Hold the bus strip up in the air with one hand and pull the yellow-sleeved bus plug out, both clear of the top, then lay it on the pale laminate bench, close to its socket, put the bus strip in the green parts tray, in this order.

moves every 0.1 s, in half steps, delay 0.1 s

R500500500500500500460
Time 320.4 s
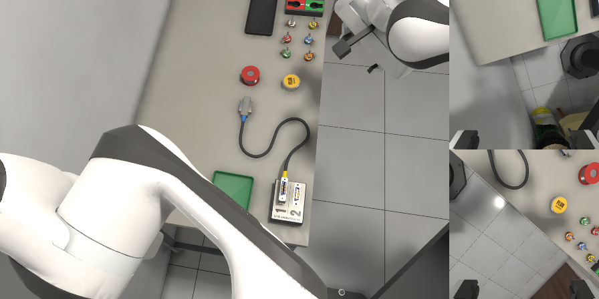C565 R560655375480598504447486584080e638561286 L446638285507599514590500456080e535576202

R494498496496496502460 L514510503502498499500
R485496491491488504460 L535526507504496500500
R479494485486480508460 L560544510508494499500
R472492479482476510477 L576554512513492499500
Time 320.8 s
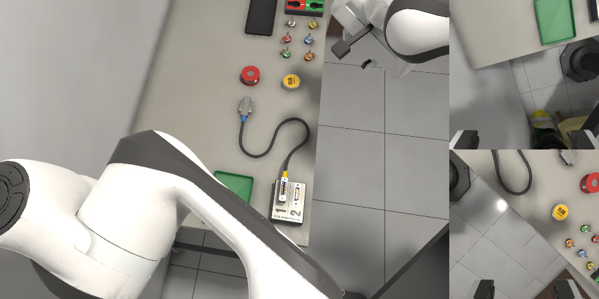C565 R557654374477597496440489580040e637561288 L453644286507598517591501458080e540577200

R467490473480474510500 L585560512514490498500e559524469
R465490469479472511500 L589562515516490498500e556524468
R466492464479472511500 L587562516518490497500e547520463
R466492460479472511500 L586562514520490496500e538516462
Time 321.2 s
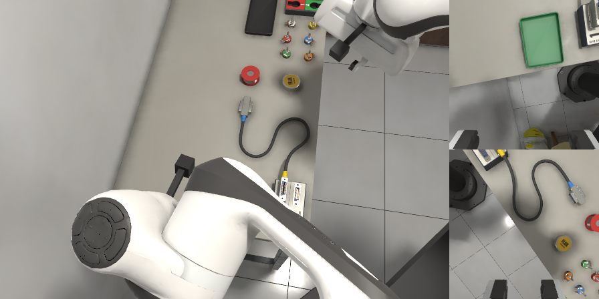C565 R550652367472593476426495567029e634562291 L472657289507595530594504466080e552582193

R466494454476474510500 L589562515522492495500e533514465
R466498449476474510500 L588562518524492494500e526512468
R463506442479472511500 L588562518523492493500e520510474
R461510438479472511500 L588562518525494492500e519512483
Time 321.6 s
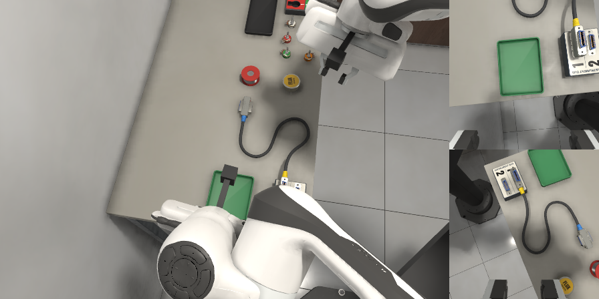C565 R542652356472585456413498550029e630563295 L491671293508589546596505473080e558585186

R458522435475474508500 L586564518527494491500e522518491
R454532437475474508500 L585564521527494491500e528530499
R452544442474474506500 L584566524528494490500e538544502
R451552449474474506500 L582566524530494490500e548560502
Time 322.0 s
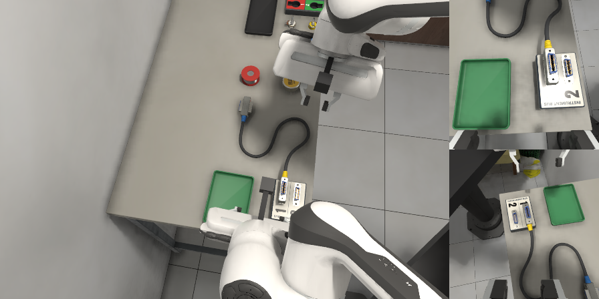C565 R532659342479574436405500531029e621567301 L510685297511577563598503479080e565592185

R455550460478478505500 L569558521528496488500e546564500
R467542473482484503500 L553544517522498491500
R479524487490490502500 L531526511513500495500
R491510495496496502500
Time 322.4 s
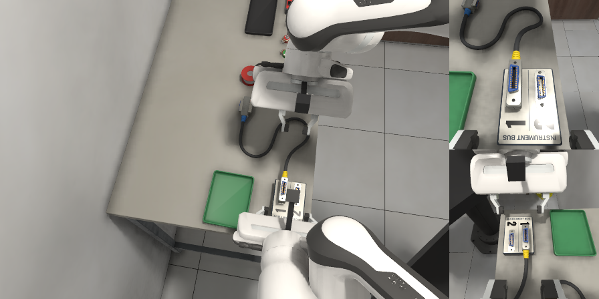C565 R524668335487565425402501518029e612573310 L522695301513565575598501482080e573603185

L503500501
hold
hold
hold
hold
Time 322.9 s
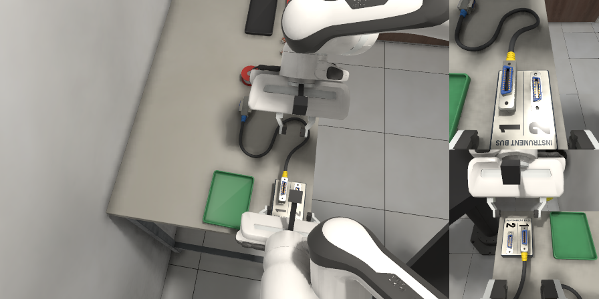C565 R524667335487564425402500518029e612573310 L522695301514565575598500482080e573603185

L501498502
hold
hold
L501504502502500499500
L502520516504500498500
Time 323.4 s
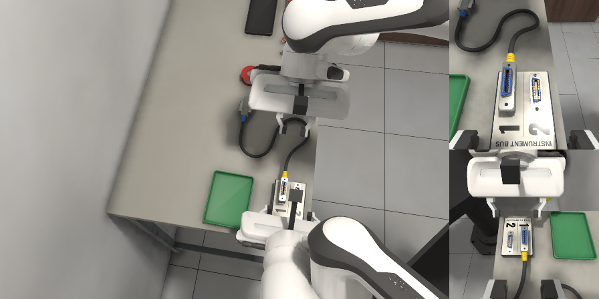C565 R524667335486564425402500518029e612573310 L522695301514564575598500482080e573604185

L503536529506500500500
L504540531
R500500500 L504536524502500499500
L502526516
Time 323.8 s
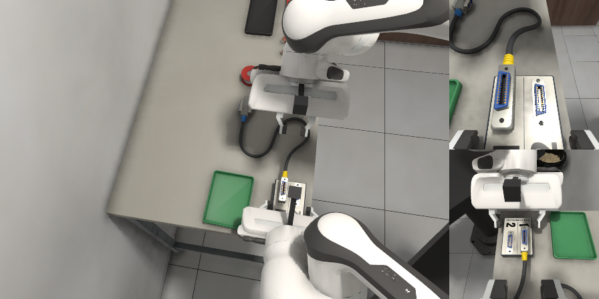C565 R524667335486564425402500518029e612573310 L523702307514562577598500482080e575612191

L501516508
hold
L501502502
L501500502500500500460
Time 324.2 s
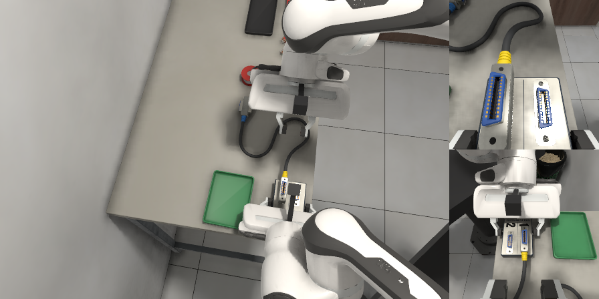C565 R524667335486564425402500518029e612573310 L523705309514562577598500482080e575613193

L500500500500500500460
L500500500500500500460
hold
L500500500500500500490
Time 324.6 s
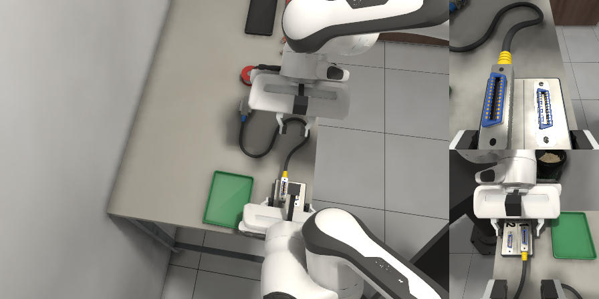C565 R524667335486564425402500518029e612573310 L524705309514562577598500482075e575613193

L500500500500500500490
L500500500500500500490
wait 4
R498504486 L500478500
R494510470 L500456500e495474483
R492514454 L500434500
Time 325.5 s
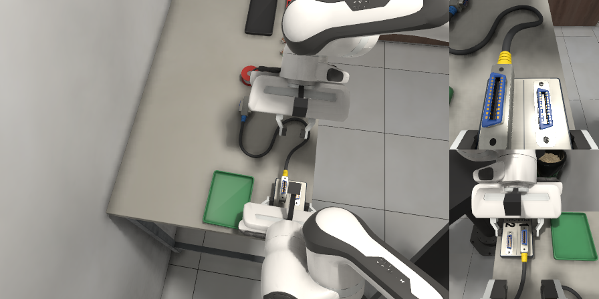C565 R523668332486564425402500518029e612573309 L524701309514562577598500482075e574610191

R492516449 L500426500
R492514456 L500434500
R493510468 L500452500
R498504486 L500476500
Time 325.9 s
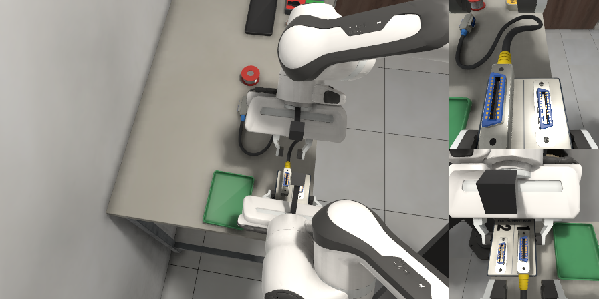C565 R522672323487564425402500518029e612572306 L524687309514562577598500482075e571601187

L500492500
hold
hold
R497516488
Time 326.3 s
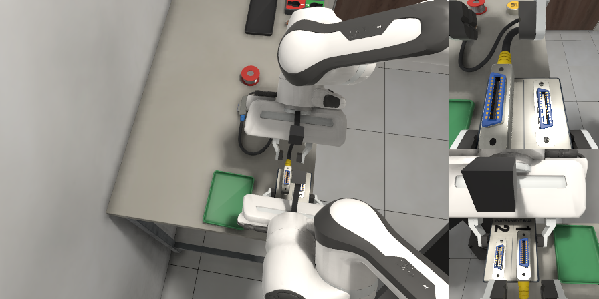C565 R522671322486564425402500518029e612572306 L524687309514562577598500482075e571600187

R496532476
R497538471
R495530478
R496520486
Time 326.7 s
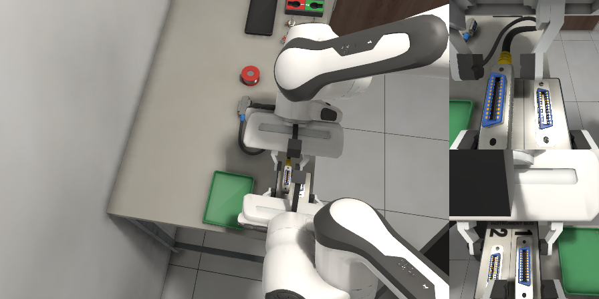C565 R521678317487564425402500518029e609573306 L524687309514562577598500482075e571600187

R499512492 L500498500502500499500
L500498500
hold
R500500500500500500471
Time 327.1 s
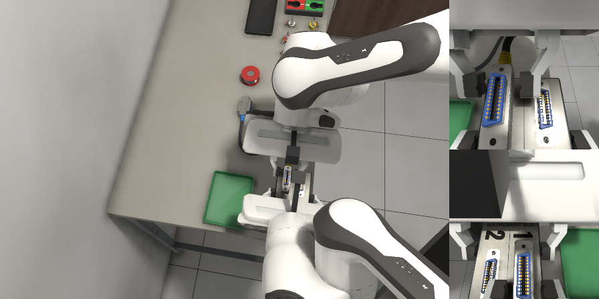C565 R520680316487564425402500518029e609573306 L524687309514562577598500482075e571600187

hold
hold
hold
hold
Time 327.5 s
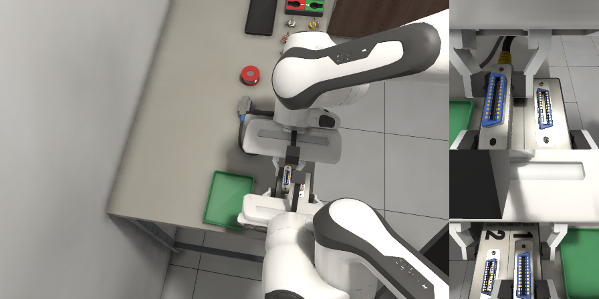C565 R520680316487564425402500518017e609573306 L524687309514562577598500482075e571600187

hold
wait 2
R501492502500500506500 L502496499501500493500
R502484504502500510500 L502496499500500489500
R500478504500500496500 L499500498500500506500
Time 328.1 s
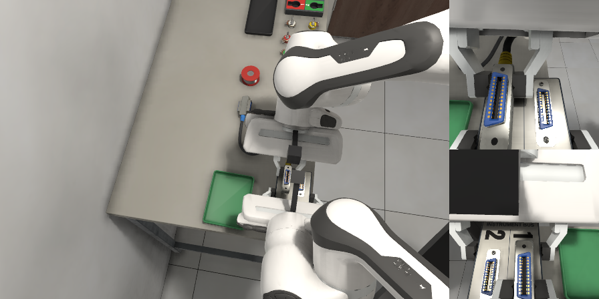C565 R521679316484565425402497518017e610572305 L524686309517561578598496482075e570599187

R500478506496500484500 L497508497501500519500
R500480506497500499500 L499508498498500501500e505508502
R500484506500500515500 L501508497495500483500
R499482507499500503500 L498510496497500497500
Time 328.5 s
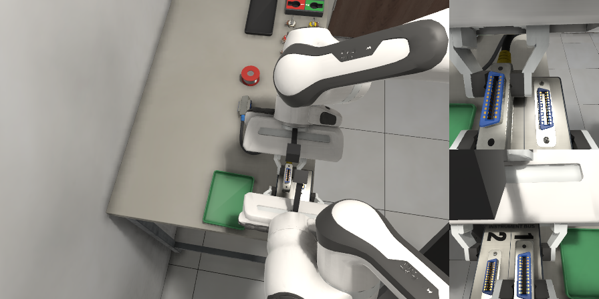C565 R521677316485565425402498518017e610572305 L524685309516560579598498482075e570600186

R499482507497500488500 L497514497498500516500
R499484507497500499500 L498514496496500502500
R500484506500500515500 L500510496495500483500
R499482507498500505500 L498512496497500497500
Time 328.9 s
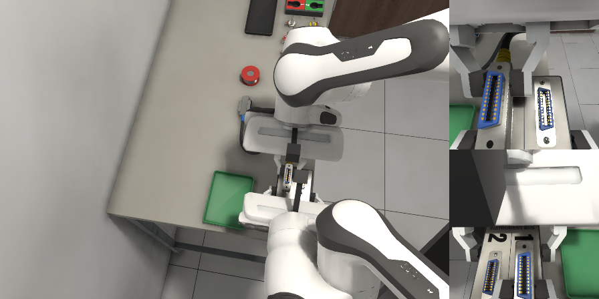C565 R521677316485565425402498518017e611572304 L524685309516560579598498482075e570600186

R499482507495500489500 L496514495498498516500
R499484507497500499500 L498514494496498502500
R499482509500500515500 L498510496492500482500
R499480509499500503500 L498512496496500495500
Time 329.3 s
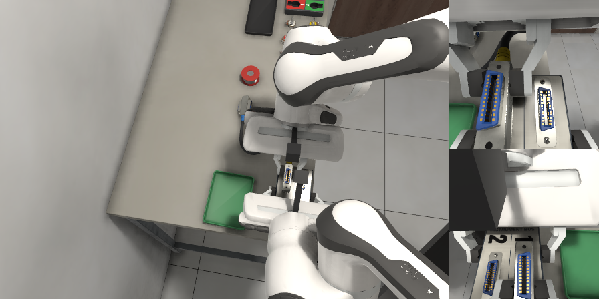C565 R521676316485565425402498517017e611571304 L524685309516560578598498482075e570599186

R498480510497500488500 L497516497500500515500
R500482506497500499500 L498514494497500503500
R499482509500500515500 L500510494493500483500
R498480510498500505500 L498512494496500495500
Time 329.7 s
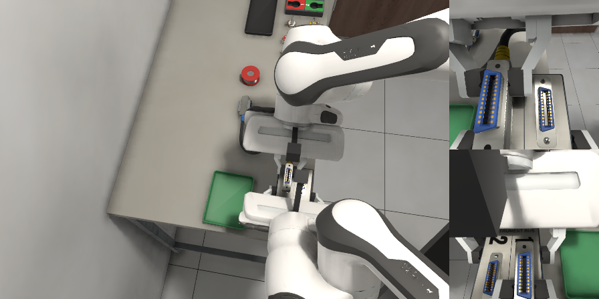C565 R521675316486565425402498517017e611571304 L524684309516560578598498482075e570599186

R498480510497500488500 L496516495500498515500
R500482511497500499500 L498516496496498502500e505510502
R500482511500502515500 L500512494492500482500e482478514
R498480512500502504500 L498512494496502495500e494494507
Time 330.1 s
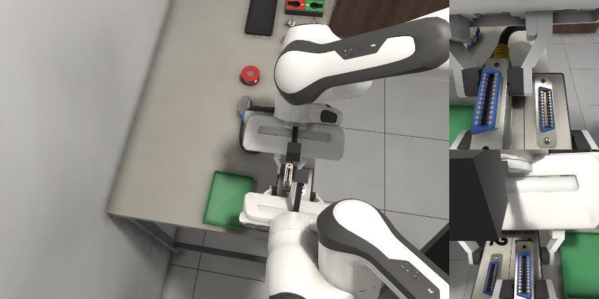C565 R521675316485564425402498517017e611571304 L524685309516560578598498482075e570599186

R498480510498500486500 L495516493500498520500e519530494
R500484511496500486500 L496516495500498520500e519530494
Le506512500
R499486513500500500500
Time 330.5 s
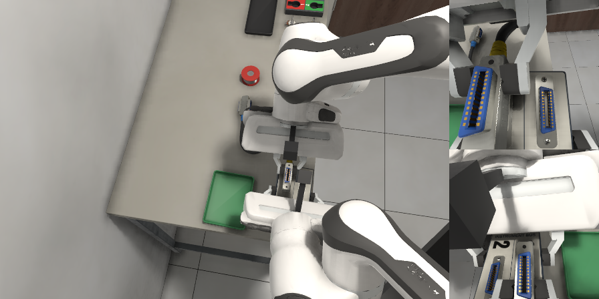C565 R521674316490564424402506518017e610572305 L523685310510560580598508482075e573604185

R500486511
R500486511501500502500 L500510494497500497500
R500484511503500512500 L501508493494500485500
R501484513504500520500 L501508493492500475500
